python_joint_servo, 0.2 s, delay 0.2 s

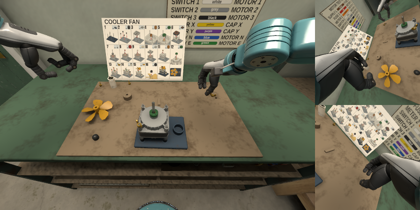R joints 142 47 -124 120 75 -56 70, 540 -182 113, 0 0 -100, 99 15 0, 24, tips 15 27 124, 24 66 125, 7 66 125. L joints 81 57 -27 108 91 -98 0, 499 284 202, 0 0 -100, -70 71 0, 13, tips 17 -27 106, 17 -67 107, 6 -43 75. Torso joints 189. Base. Head 0 48. Camera 200 0 399, 67 0 -74, 0 -100 0
right.servo_j([2.485, 0.812, -2.163, 2.093, 1.311, -0.980, 1.214])
right.gripper.move(0.024)
right.move_thumb(0.015, 0.027, 0.124)
right.move_index(0.024, 0.066, 0.125)
right.move_middle(0.007, 0.066, 0.125)
left.servo_j([1.407, 0.997, -0.466, 1.893, 1.594, -1.708, -0.006])
left.gripper.move(0.013)
left.move_thumb(0.017, -0.027, 0.106)
left.move_index(0.017, -0.067, 0.107)
left.move_middle(0.006, -0.043, 0.075)
torso.move(0.189)
base.move(0.000, 0.000, 0.000)
head.move(0.000, 0.838)

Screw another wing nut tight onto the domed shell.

right.servo_j([2.411, 0.803, -2.159, 2.034, 1.215, -1.123, 1.457])
